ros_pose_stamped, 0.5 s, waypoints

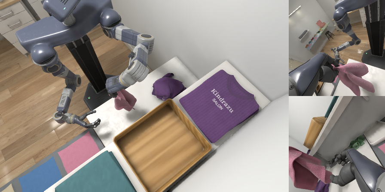R 432 -174 215, 12 99 2, 99 -12 1, 45, tips 15 17 125, 21 77 125, 4 77 125, -12 77 122, -27 80 109. L 474 0 478, 0 0 -100, 58 81 0, 0, tips 12 -51 120, 23 -58 127, 0 -54 126, -12 -48 121, -28 -50 109. Base. Camera 848 -98 1286, -30 22 -93, 59 81 0
right_pose: {position: {x: 0.4315, y: -0.1745, z: 0.2150}, orientation: {x: -0.523, y: -0.467, z: -0.535, w: 0.472}}
right_gripper: {position: 0.0451}
right_thumb: {thumb_x: 0.0149, thumb_y: 0.0167, thumb_z: 0.1245}
right_index: {index_x: 0.0212, index_y: 0.0766, index_z: 0.1252}
right_middle: {middle_x: 0.0041, middle_y: 0.0770, middle_z: 0.1251}
right_ring: {ring_x: -0.0123, ring_y: 0.0775, ring_z: 0.1220}
right_little: {little_x: -0.0272, little_y: 0.0797, little_z: 0.1091}
left_pose: {position: {x: 0.4736, y: 0.0002, z: 0.4780}, orientation: {x: -0.306, y: -0.952, z: -0.001, w: 0.000}}
left_gripper: {position: 0.0000}
left_thumb: {thumb_x: 0.0119, thumb_y: -0.0505, thumb_z: 0.1196}
left_index: {index_x: 0.0226, index_y: -0.0581, index_z: 0.1265}
left_middle: {middle_x: 0.0004, middle_y: -0.0543, middle_z: 0.1260}
left_ring: {ring_x: -0.0121, ring_y: -0.0479, ring_z: 0.1211}
left_little: {little_x: -0.0280, little_y: -0.0497, little_z: 0.1091}
base: {forward: 0.0000, left: 0.0000, turn_left: 0.000}

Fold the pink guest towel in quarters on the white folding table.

right_pose: {position: {x: 0.4323, y: -0.1622, z: 0.2148}, orientation: {x: -0.524, y: -0.456, z: -0.545, w: 0.468}}
right_gripper: {position: 0.0450}
right_thumb: {thumb_x: 0.0150, thumb_y: 0.0172, thumb_z: 0.1245}
right_index: {index_x: 0.0212, index_y: 0.0767, index_z: 0.1252}
right_middle: {middle_x: 0.0042, middle_y: 0.0768, middle_z: 0.1251}
right_ring: {ring_x: -0.0124, ring_y: 0.0773, ring_z: 0.1220}
right_little: {little_x: -0.0272, little_y: 0.0791, little_z: 0.1092}
left_pose: {position: {x: 0.4931, y: 0.0002, z: 0.4789}, orientation: {x: -0.247, y: -0.969, z: 0.000, w: -0.002}}
left_thumb: {thumb_x: 0.0205, thumb_y: -0.0798, thumb_z: 0.1002}
left_index: {index_x: 0.0189, index_y: -0.0302, index_z: 0.1132}
left_middle: {middle_x: 0.0045, middle_y: -0.0402, middle_z: 0.1187}
left_ring: {ring_x: -0.0121, ring_y: -0.0482, ring_z: 0.1212}
left_little: {little_x: -0.0279, little_y: -0.0497, little_z: 0.1091}
